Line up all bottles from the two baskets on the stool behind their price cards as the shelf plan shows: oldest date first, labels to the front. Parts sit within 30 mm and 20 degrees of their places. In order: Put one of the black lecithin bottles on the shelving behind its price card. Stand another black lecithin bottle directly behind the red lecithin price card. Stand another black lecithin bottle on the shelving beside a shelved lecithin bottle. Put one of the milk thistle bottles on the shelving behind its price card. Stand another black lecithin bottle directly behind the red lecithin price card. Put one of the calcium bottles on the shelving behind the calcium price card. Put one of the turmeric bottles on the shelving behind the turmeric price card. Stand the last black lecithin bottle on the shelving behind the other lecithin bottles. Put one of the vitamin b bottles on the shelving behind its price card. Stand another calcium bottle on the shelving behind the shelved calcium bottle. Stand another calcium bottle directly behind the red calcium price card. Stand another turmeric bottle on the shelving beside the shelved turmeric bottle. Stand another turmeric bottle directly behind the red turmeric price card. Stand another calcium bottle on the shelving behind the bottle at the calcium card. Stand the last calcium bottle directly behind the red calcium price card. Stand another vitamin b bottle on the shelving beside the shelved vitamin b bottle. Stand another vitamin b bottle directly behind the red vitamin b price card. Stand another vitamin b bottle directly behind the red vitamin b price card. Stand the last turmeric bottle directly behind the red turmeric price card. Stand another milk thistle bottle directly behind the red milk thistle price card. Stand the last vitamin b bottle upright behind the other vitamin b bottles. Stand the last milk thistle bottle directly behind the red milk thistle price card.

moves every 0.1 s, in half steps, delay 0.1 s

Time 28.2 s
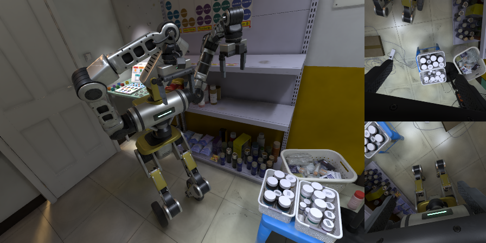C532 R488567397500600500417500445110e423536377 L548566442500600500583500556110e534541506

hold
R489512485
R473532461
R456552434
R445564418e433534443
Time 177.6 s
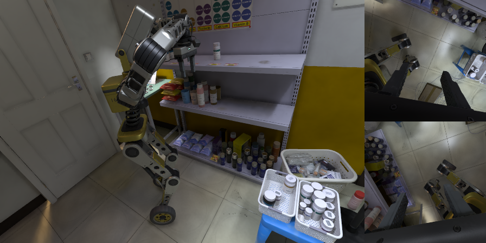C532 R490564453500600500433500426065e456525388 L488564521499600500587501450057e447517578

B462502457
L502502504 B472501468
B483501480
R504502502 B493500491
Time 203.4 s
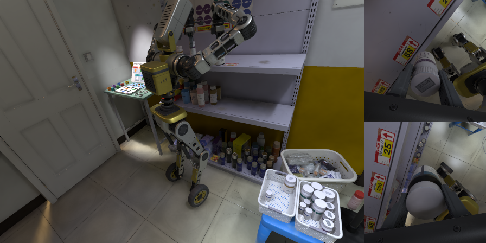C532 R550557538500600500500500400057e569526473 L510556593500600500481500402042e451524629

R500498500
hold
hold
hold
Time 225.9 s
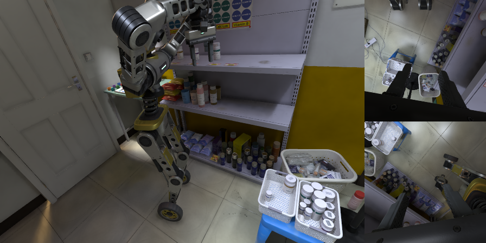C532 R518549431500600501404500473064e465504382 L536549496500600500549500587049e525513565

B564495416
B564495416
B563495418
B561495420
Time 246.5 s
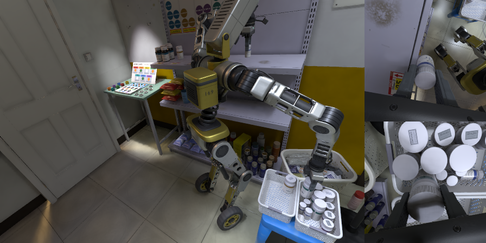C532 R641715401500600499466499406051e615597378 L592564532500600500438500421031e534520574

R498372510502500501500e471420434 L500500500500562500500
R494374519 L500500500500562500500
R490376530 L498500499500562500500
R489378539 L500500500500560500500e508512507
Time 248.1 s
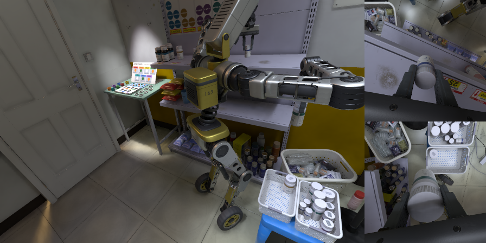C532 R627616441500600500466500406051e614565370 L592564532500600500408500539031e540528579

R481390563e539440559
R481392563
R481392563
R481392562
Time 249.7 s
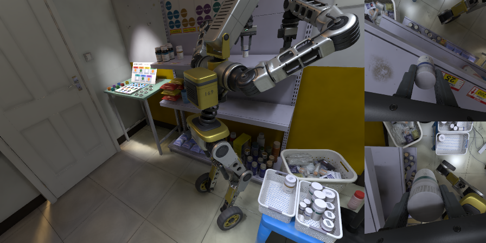C532 R617565471500600500466500406051e620532402 L590566541500600500405500532031e536531582

L484520623500468500500e443544539
L483522622502468501500e448544533
L483528621502470501500e453542526
L484532614502472501500e457540521
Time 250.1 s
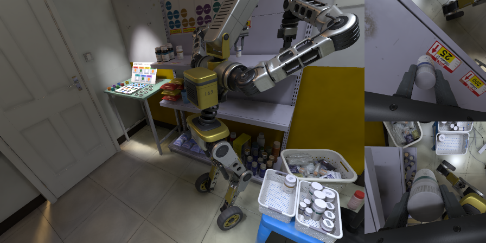C532 R617565471500600500466500406051e620532402 L586571570500600499400500506031e522542591

L488536594502482501500
L492538568
L495534539
L498528516
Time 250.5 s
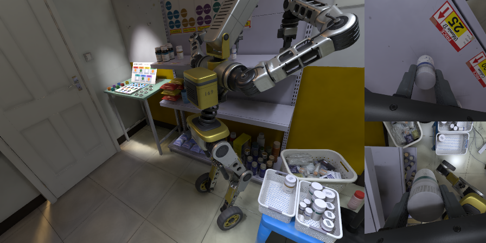C532 R617565471500600500466500406051e620532402 L583578585500600500400499498031e517547594

L500516504
L500506500
L500500500
hold
L500500500500500500510
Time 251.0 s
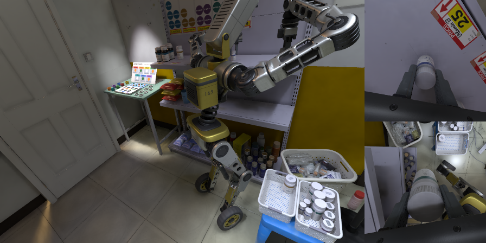C532 R617565471500600500466500406051e620532402 L583581586500600500400500499031e516550594

L500500500500500500508
hold
hold
L500496500
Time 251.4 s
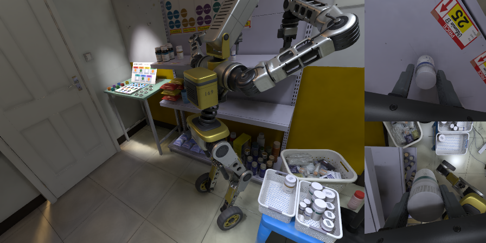C532 R617565471500600500466500406051e620532402 L583581586500600500400500499039e516550594

L500468496
L500436489
L503424471e516454483
L508430449498500499500e511436472
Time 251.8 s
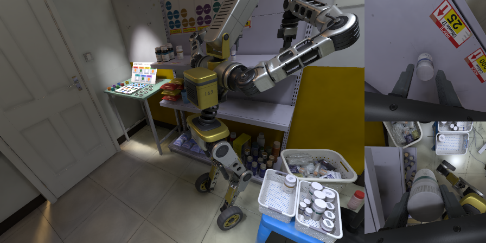C532 R617565471500600500466500406051e620532402 L583572585500600500400500499039e517547594

L511446420e513436469
L511466399e522450472
L514488387e530460473
L516500381500500500500e535462471
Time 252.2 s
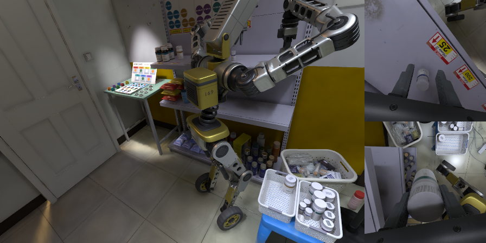C532 R617565471500600500466500406051e620532402 L586562564500600500400500499039e523533586

L515506379e541462467
L515506379e544460462
L513506389
L512506408
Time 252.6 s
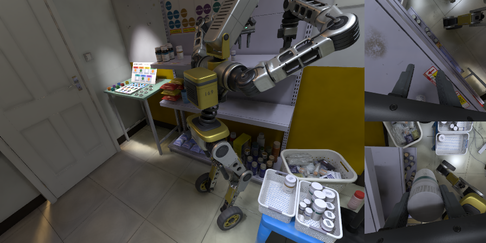C532 R617565470500600500466500406051e620532402 L590563539500600500400500499039e532524578

L507504447
L503502482
hold
hold
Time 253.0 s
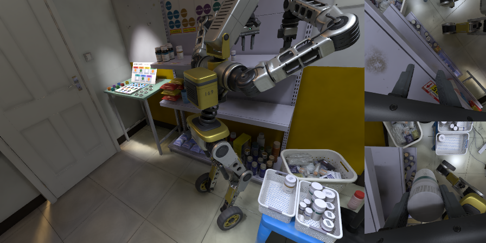C532 R617565471500600500466500406051e620532402 L591564532500600500400500498039e535522576

R501500498500460500500e500500500
R501500498500420500500e500500500
R500498500500402500500e500500500
R499498502498402499500e501500503
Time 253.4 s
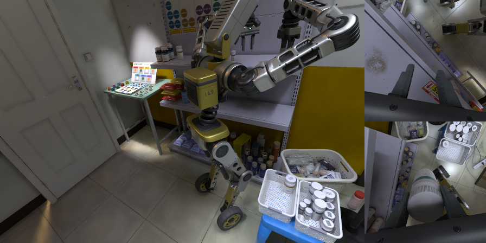C532 R617565470500600500512500401051e620533402 L591564532500600500400500499039e535522576

R500498500498402499500e499498502
R500500500500402500500e500500500
R500500500500402500500e499500497
R500500500500402500500e500500500
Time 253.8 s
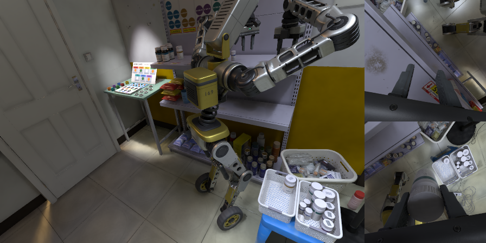C532 R617565470501600500575499434051e621533402 L591564532500600500400500499039e535522576

R500498500500402500500e500500500
R500498500498402499500e501500503
R500498500498402499500e499498502
R500500500499402502500e499500502
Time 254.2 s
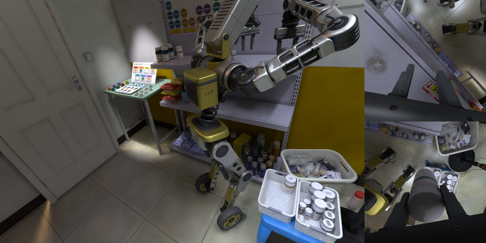C532 R617565470501600500600499501051e621533402 L591564532500600500400500499039e535522576

R500500500499400502500e498498499
R500500500500400500500e500500500
R500498500500402500500e500498500
R500498500500402500500e502502501
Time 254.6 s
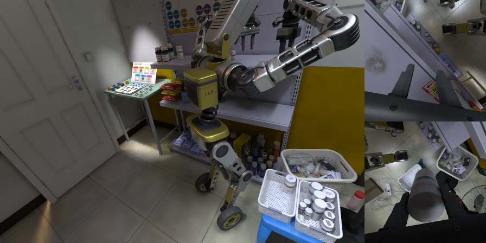C532 R617565471500600500579500561051e621533402 L591564532500600500400500499039e535522576

R500498500500402500500e500500500
R500500500500408500500e498498499
R500500500500442500500
hold
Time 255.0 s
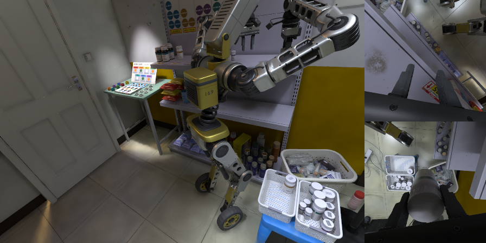C532 R617565470500600500522500598051e621533402 L591564532500600500400500499039e535522576

hold
R500498500500500500500
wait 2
B496500506
B491500516
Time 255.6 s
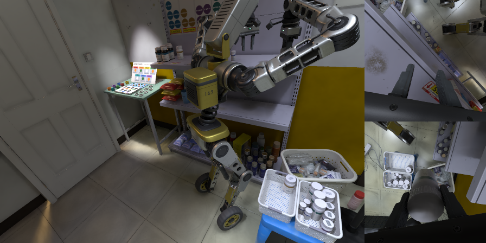C532 R617565471500600500520500598051e621533403 L591564532500600500400500498039e534522576

B485500529
R497498501498498499500 L496498500 B479499540
B474499551
R497498501 B469498560
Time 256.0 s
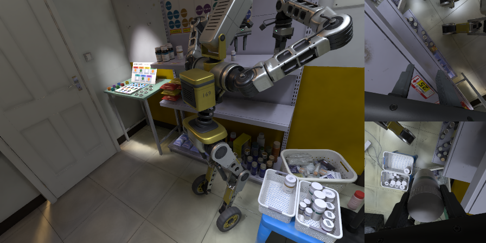C532 R609565477500600499508501600051e620533410 L575564535500600500401500487039e514522572

L497500501 B466498567
B463498572
B461497576
B460497578
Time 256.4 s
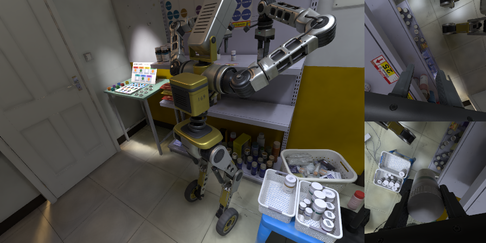C532 R591565487501600499487501599051e616533424 L546564537500600499406500466039e479522560

B460497578
R500500500 B461497576
B463497573
B466498567
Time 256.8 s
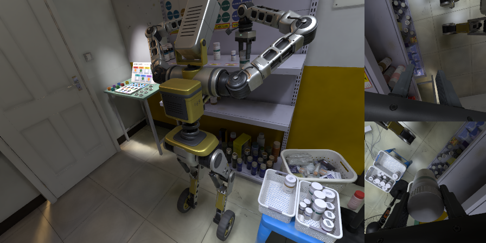C532 R570565493501600499465501594051e609533437 L515564531501600500416500446039e444523538

B469499560
B474499551
B479499540
R504500500 B485499529
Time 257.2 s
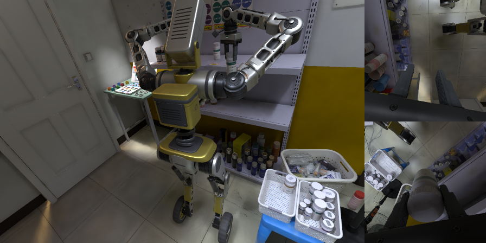C532 R555565494501600500451501587051e602533445 L495564522501600500426500433039e424522519

L504500500 B491500517
B499500508
R502500499 B509500511
B521500524
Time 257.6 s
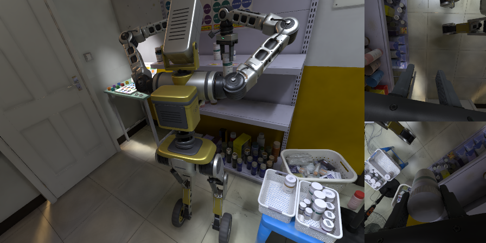C532 R552565494501600500447501585051e601533447 L491564521501600500428500431039e420522515

R500500504 B533501540
R498500505500500500500 L498502505 B544503553
R498500505 B553503563
B559504569
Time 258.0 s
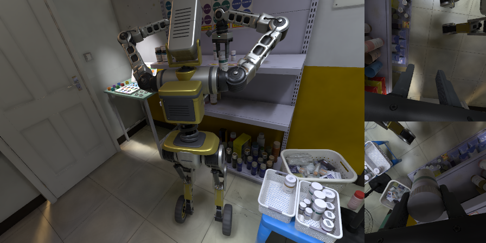C532 R549565516501600500437500578051e603533470 L485564535500600500437500422039e416522519

B561504573
B561504573
B557504569
B551503561
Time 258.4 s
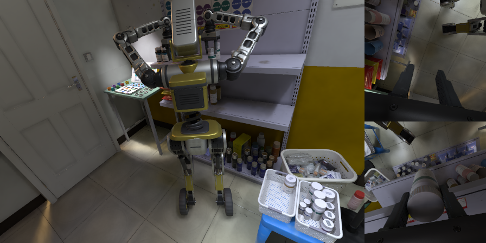C532 R535565557501600500420501560051e597533530 L468564559500600500458500409039e404522528

B542502550
B531501537
B518501522
B507500509
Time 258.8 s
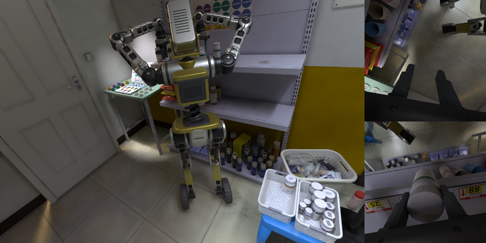C532 R524565575501600500414501551051e590533555 L458564570501600500469500405039e398522531

R502496494 L502498496
hold
R502500500
hold
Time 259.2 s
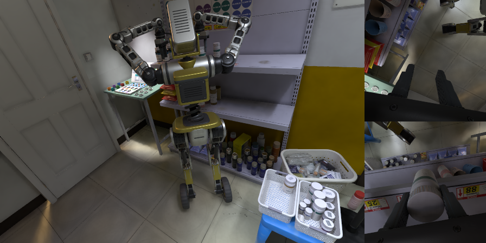C532 R525565574501600500414500551051e590533555 L458564569500600500469500405039e398522531

hold
hold
R509470511500514500500e499478482
R519436521502528502500e496458468
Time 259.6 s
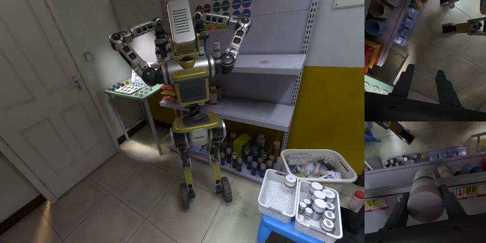C532 R525563575501600500416501554051e590531554 L458564569500600500469500405039e398522531

R528408528508540502500e491442453
R536398532514548499500e485436443
R546400539522552499500e489446447
R555414547528552502500e496466460
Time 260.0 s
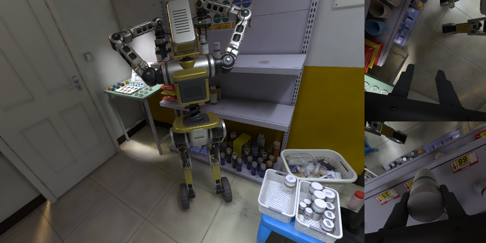C532 R533542582501600510438493578051e588519544 L458564569500600500469500405039e398522531

R567436562526552503500e503486476
R574456574520552507500e502498492
R577476586514552509500e500504506
R581490593509552511500e495508518
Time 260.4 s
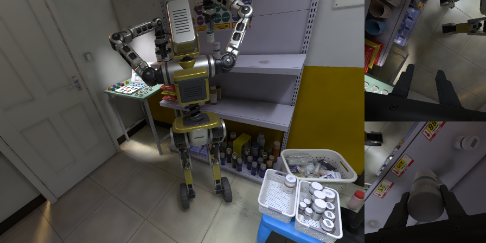C532 R548532598503597523473478594051e588518541 L458564569500600500469500405039e398522531

R583498595505550510500e484510529
R579506593503548512500e476512537
R566518578501542510500e480514533
R549534561500536508500
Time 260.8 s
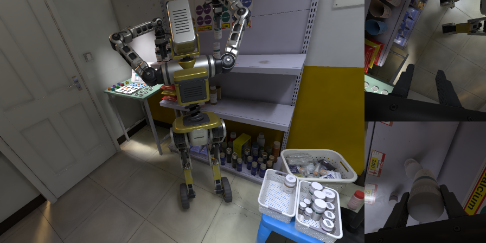C532 R564533617502597524509476597051e584520548 L458564570500600500469500405039e398522531

R528556544492534508500
R512578533479536509500
R505602526473540509500
R503614522473540509500e500544538
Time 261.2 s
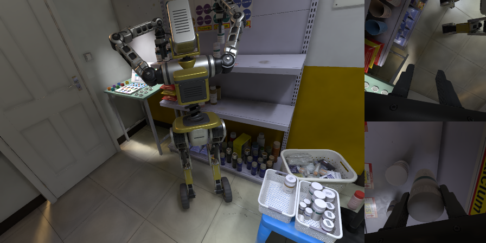C532 R568549625502599511537489592051e582527556 L458564569500600500469500405039e398522531

R503602516480526505500e507540524
R502580508488510503500e511530515
R500556504
R500536500
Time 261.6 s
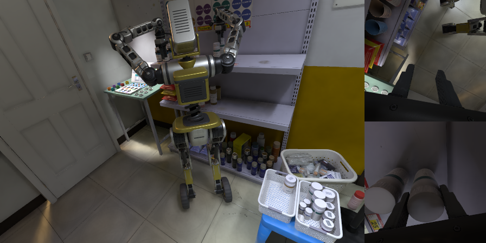C532 R568568627500600500548500588051e584534560 L458564570500600500469500405039e398523531

R500516500
hold
hold
R500502500498500500510
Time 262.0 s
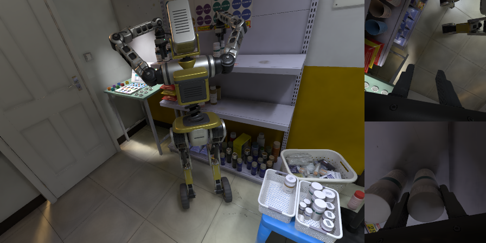C532 R568570627500600501547499588051e586535560 L458564569500600500469500405039e398522531

R500502500498500500506
hold
hold
R500482500
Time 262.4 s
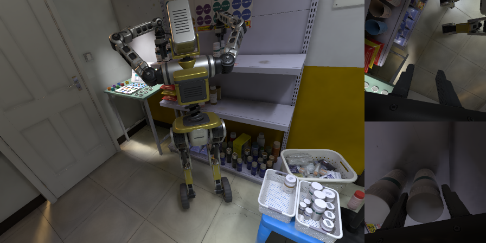C532 R568570627500600500547500588057e585535560 L458564569500600500469500405039e398522531

R500450500
R493432490
R479438475
R461456454
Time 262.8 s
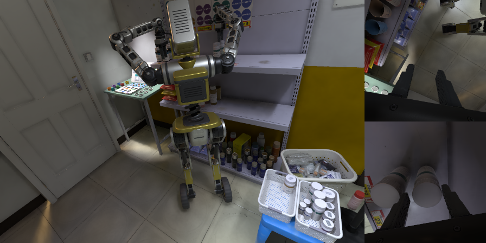C532 R566558625500600500547500588057e581531560 L458564569500600500469500405039e398522531

R440474430e532470458
R425488410e541472450
R416496399e537478454
R412500397e524480461
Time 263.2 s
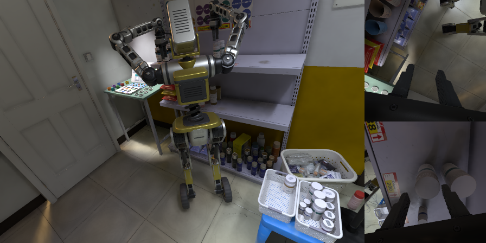C532 R552555607501600500547499588057e588526551 L458564569500600500469500405039e398522531

R410500395e512480467
R410506395e504480472
R414516397e497480478
R425530412e497484486
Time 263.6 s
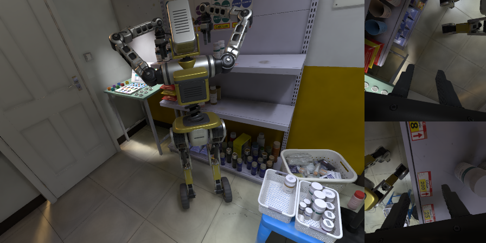C532 R533556585501600501547499588057e590521544 L458564569500600500469500405039e398522531

R444548435e498494494
R466548460
R485528483
hold
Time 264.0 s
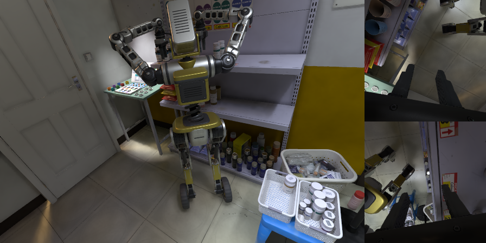C532 R526564575501600500548500588057e589520544 L458564569500600500469500405039e398522531

hold
R500500500 B499500499
B494500495
B485500488
B473501478
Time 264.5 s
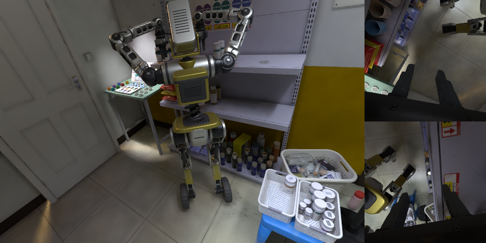C532 R526564573500600499548500588057e591521540 L459564569501600500468500405039e399522530

B462501468
L502498496 B453502459
R502498496 B445502453
B439503448
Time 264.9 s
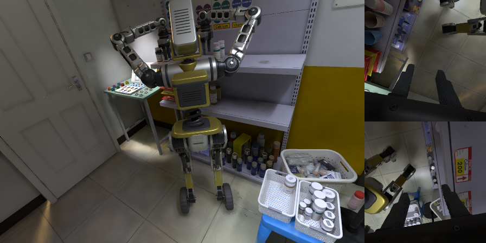C532 R535564553500600499557500582057e596521509 L468564555500600500458500409039e405522522

B435503445
B433504443
B434504443
B436503445
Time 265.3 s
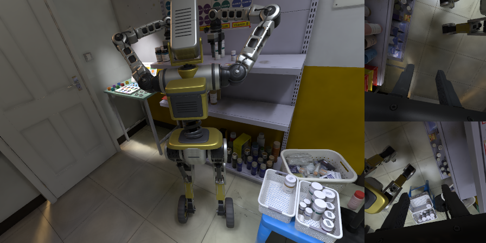C532 R546564517500600500570500572057e598521464 L479564531500600500444500417039e412522508

B441503449
B448502455
B456502462
R500502504 B466501470
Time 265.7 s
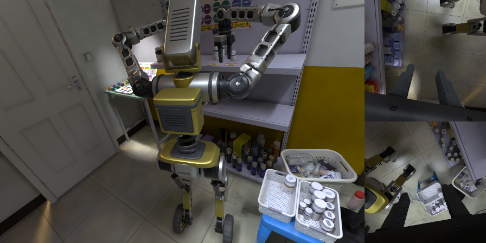C532 R549564485500600500580500561057e595521427 L486564508500600500432500426039e416522497

B476501479
B488500489
R500502504 L500502504
hold
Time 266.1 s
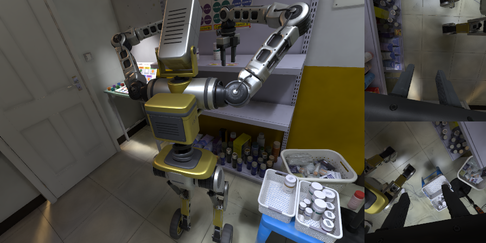C532 R550564473500600500583500556057e592521417 L487564500500600500429500430039e417522494

hold
hold
hold
hold
